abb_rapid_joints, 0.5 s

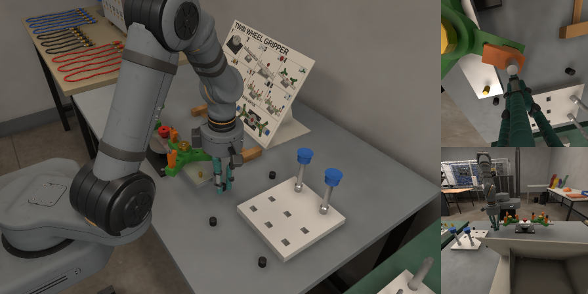R joints 44 -65 26 123 -9 35 -108, 461 2 887, 1 0 -100, 87 50 1, 17. Torso joints 744. Base. Camera 108 -520 1523, 43 65 -63, 83 -56 0
MoveAbsJ [44.1,-65.3,25.7,123.5,-9.0,35.1,-107.7], vmax, fine, tool0;
g_MoveTo 16.6;
Set_torso [744.0];
Set_base [0.0,0.0,0.0];

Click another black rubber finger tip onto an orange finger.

MoveAbsJ [37.9,-62.9,7.5,116.6,-17.8,65.1,-112.6], vmax, fine, tool0;
g_MoveTo 7.8;
Set_base [0.0,0.1,0.0];
